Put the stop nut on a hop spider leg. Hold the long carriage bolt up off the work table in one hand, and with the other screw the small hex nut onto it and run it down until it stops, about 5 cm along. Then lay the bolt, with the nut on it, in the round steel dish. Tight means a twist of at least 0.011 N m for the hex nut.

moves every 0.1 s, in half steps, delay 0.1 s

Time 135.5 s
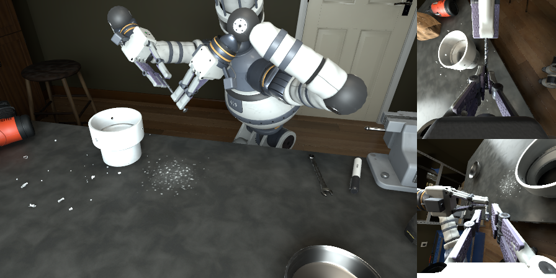C532 R464573437557550435436576503015e432584530 L478582422439579507555536575005e570570403

R499500498566558425500
R500500500572564416500
R498500501574564416500e498484511
R498500501572564416500
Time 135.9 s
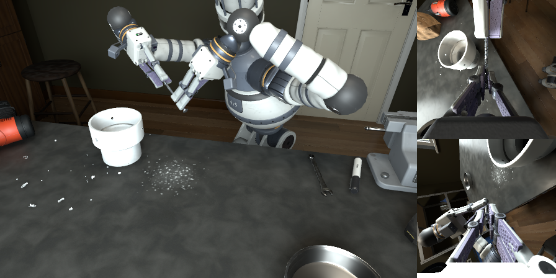C532 R464573437557550435486584552009e431581531 L478582422439579507555536575005e570570403

R499500498572564416500
R500498500572564416500e500478511
R500500500572562416500
R500502500574564416500
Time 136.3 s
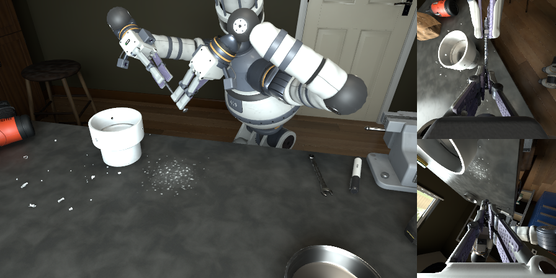C532 R464573437557549434560529574009e431577534 L478582422439579507555536575005e570570403

R498504501574564416500e500482511
R500500500572562418500
R501500502572562416500
R501498502572564416500
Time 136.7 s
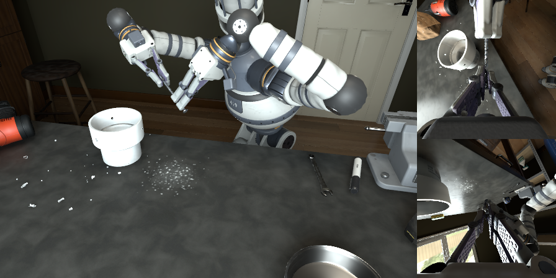C532 R464574437557549434581454536009e431572537 L478582422439579507555536575005e570570403

R501500502574564416500e504476511
R500500500574562416500
R500500500574564416500
R500500500572564418500
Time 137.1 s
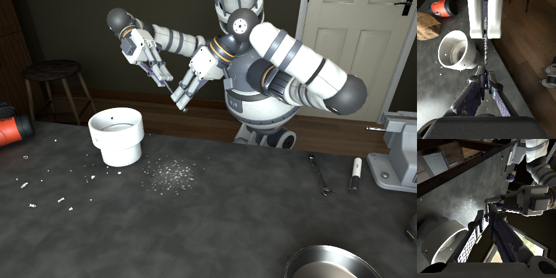C532 R464574437557549434541414471009e432567539 L478582422439579507555536575005e570570403

R501500502572564418500e510468511
R501500502574564416500
R500498500572564416500
R500498500572562418500e516468503
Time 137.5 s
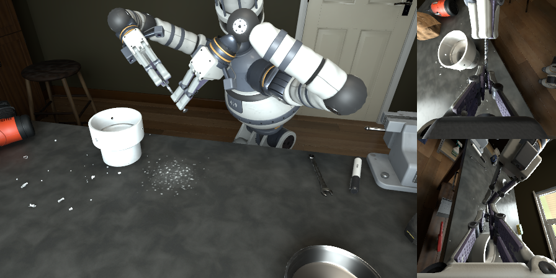C532 R464574437557549434470438428009e435560541 L478582422439579507555536575005e570570403

R502498499572562418500
R500500500572564416500
R500500500572566416500
R500498500572564418511e520470501
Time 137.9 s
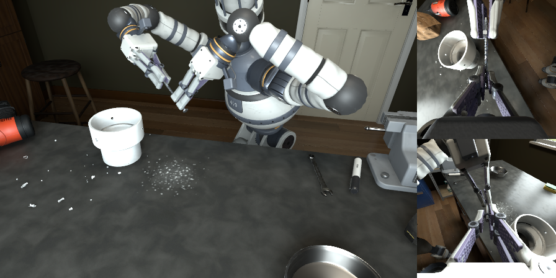C532 R464574437557549434422507438009e438554542 L478582422439579507555536575005e570570403

R500498500574564418500
R500500500569560421500
R500500500545538449500
R500500500518516480500
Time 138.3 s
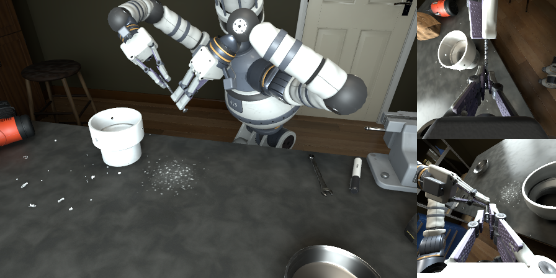C532 R464574437557550434424563483015e442549542 L478582422439579507555536575005e570570403

hold
R500500500500500500500
hold
hold
hold
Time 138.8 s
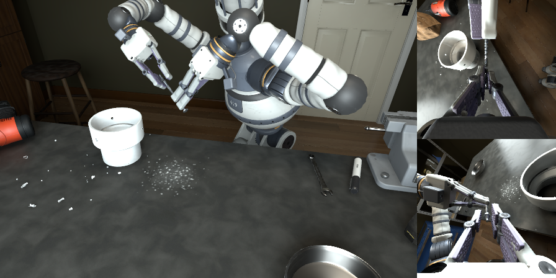C532 R464573437557550434427567488021e443548541 L478582422439579507555536575005e570570403

R500500500472476534500
R500500500443452566500
R500502500428438582500e473534501
R500502500428436584500
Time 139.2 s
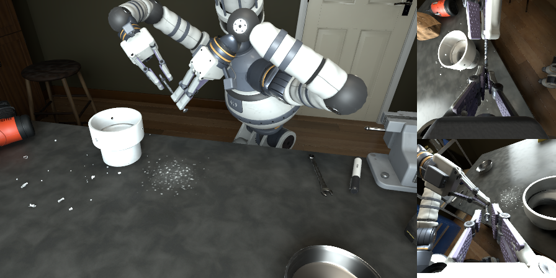C532 R464574437556550434418529451021e440552542 L478582422439579507555536575005e570570403

R500502500428436584500
R500500500426436584500e480534497
R498500501428436584500
R498500501428436584500
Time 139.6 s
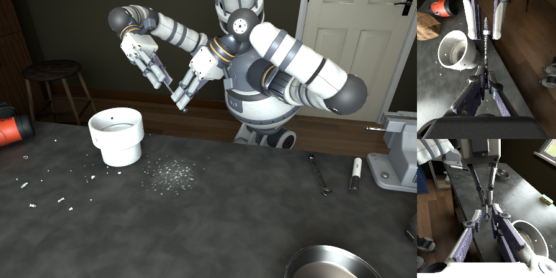C532 R464574437557550434452455425021e436558541 L478582422439579507555536575005e570570403

R500500500428436584500e485534493
R500502500426436584500
R500502500428436584500
R499502498428436584500
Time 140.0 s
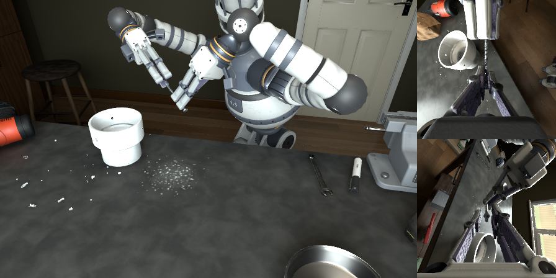C532 R464574437557550434523414454021e433565540 L478582422439579507555536575005e570570403

R499500498428438584500e490534491
R499498498426436584500
R500500500428436584500
R500500500428436584500
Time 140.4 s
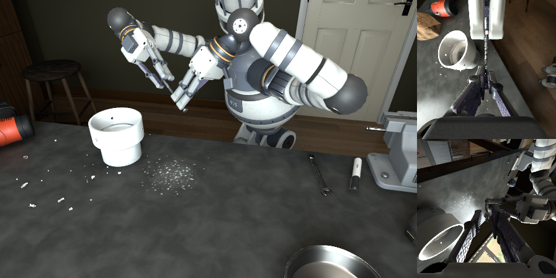C532 R464574437557550435576437518021e432571537 L478582422439579507555536575005e570570403

R500500500428438582500e495528487 Le498500501
R500498500428436584500
R499498498428436584500
R502498499426436584500e500520483
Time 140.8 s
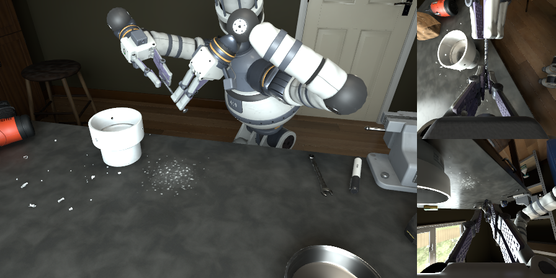C532 R464573437557550435572507569021e431575535 L478582422439579507555536575005e570570403

R502500499428438584500
R500500500428438584500
R500500500428438584500e501522485
R502500499428436584500
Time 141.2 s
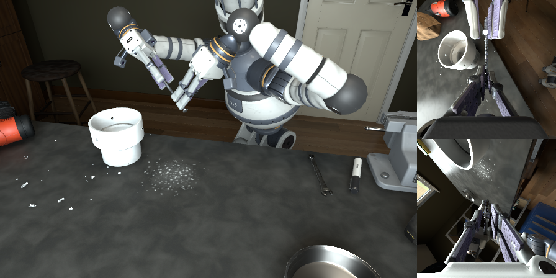C532 R464573437556550434516571568021e431580532 L478582422439579507555536575005e570570403

R502500499428436584500
R500500500428436584480e503518486
R501500502426436584500
R502500499435444573500
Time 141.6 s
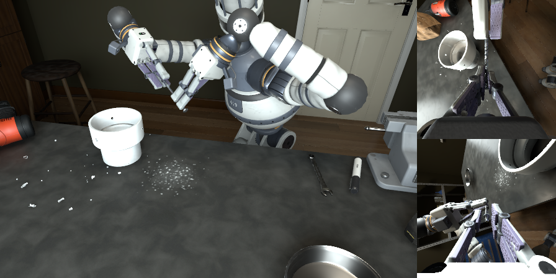C532 R464573437556550434447583518019e432583530 L478582422439579507555536575005e570570403

R500500500482484520500
R500500500536530459500e499494504
R500500500566558425500
R499500498574564416500
